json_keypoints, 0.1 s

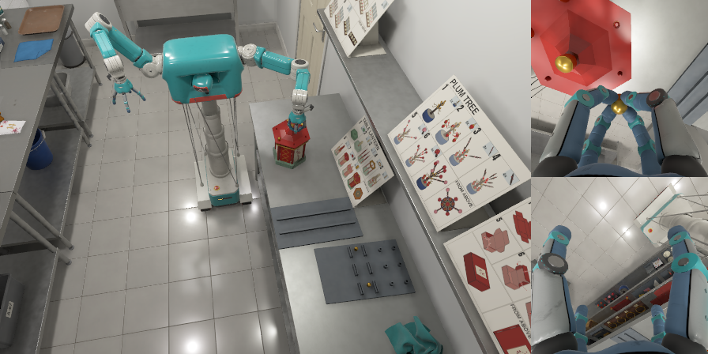R 292 -385 1284, 0 0 -100, 0 100 0, 126, tips 0 -73 123, 72 0 123, 0 72 123, -72 0 123. L 533 430 1166, 1 0 -100, 35 94 0, 9, tips 0 11 121, 12 0 121, 0 -11 121, -11 0 121. Base. Camera 1719 44 2451, -58 11 -81, 18 98 0
{"right": {"points": [292.5, -384.9, 1403.8, 292.4, -457.8, 1283.7, 292.3, -311.7, 1283.8], "thumb": [0.0, -72.6, 123.2], "index": [72.4, 0.0, 123.3], "middle": [0.0, 72.4, 123.3], "ring": [-72.4, 0.0, 123.3]}, "left": {"points": [531.5, 430.2, 1286.1, 537.9, 443.2, 1166.1, 527.6, 416.0, 1166.1], "thumb": [0.0, 11.1, 121.0], "index": [11.6, 0.0, 120.7], "middle": [0.0, -11.4, 120.9], "ring": [-11.0, 0.0, 120.8]}, "base": [0.0, 0.0, 0.000]}

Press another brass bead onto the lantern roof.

{"right": {"points": [293.0, -384.7, 1403.6, 292.9, -457.7, 1283.6, 292.8, -311.6, 1283.6]}, "left": {"points": [533.8, 428.6, 1251.8, 538.3, 437.5, 1131.8, 531.2, 418.8, 1131.9], "thumb": [0.0, -22.6, 87.3], "index": [-30.0, 0.0, 68.2], "middle": [0.0, 30.4, 67.4], "ring": [30.6, 0.0, 67.4]}, "base": [-0.1, 0.0, 0.000]}
